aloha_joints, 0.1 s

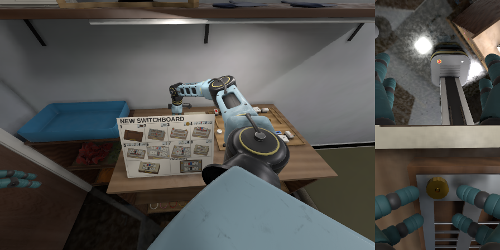R joints 83 62 -110 56 -74 64 42, 515 -520 48, 6 5 -100, -63 78 0, 38, tips 18 -26 111, 19 27 112, -19 25 109, -19 -24 109. L joints 118 30 -115 84 -65 83 -42, 524 141 270, 0 0 -100, 0 -100 0, 112, tips 19 66 131, 19 -66 131, -19 -66 131, -19 66 131. Torso joints 703. Base. Head -54 46. Camera 102 -67 624, 40 -57 -72, -81 -58 0
[2.053, 0.520, -2.002, 1.471, -1.139, 1.451, -0.737, 1.00, 0.019, 0.066, 0.131, 0.019, -0.066, 0.131, -0.019, -0.066, 0.131, -0.019, 0.066, 0.131, 1.454, 1.076, -1.919, 0.975, -1.289, 1.109, 0.727, 0.34, 0.018, -0.026, 0.111, 0.019, 0.027, 0.112, -0.019, 0.025, 0.109, -0.019, -0.024, 0.109, 0.703, 0.000, 0.000, 0.000, -0.949, 0.799]

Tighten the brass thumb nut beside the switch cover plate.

[2.056, 0.522, -2.001, 1.477, -1.139, 1.450, -0.733, 1.00, 0.019, 0.066, 0.131, 0.019, -0.066, 0.131, -0.019, -0.066, 0.131, -0.019, 0.066, 0.131, 1.524, 1.260, -1.916, 1.166, -1.351, 1.160, 0.560, 0.32, 0.018, -0.026, 0.110, 0.019, 0.026, 0.110, -0.019, 0.025, 0.109, -0.019, -0.024, 0.109, 0.703, 0.000, 0.000, 0.000, -0.946, 0.799]
